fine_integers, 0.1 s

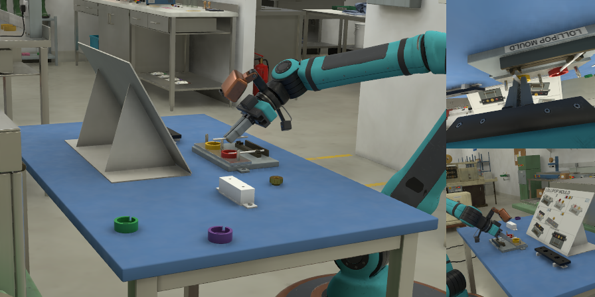R 369 -182 46, 76 6 -64, -8 100 -1, 4. Camera 1091 1527 476, -37 -90 -24, -93 37 3
36916,-18209,4599,-917,22667,334,370

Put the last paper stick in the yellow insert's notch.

36964,-18151,3917,-955,22660,509,0
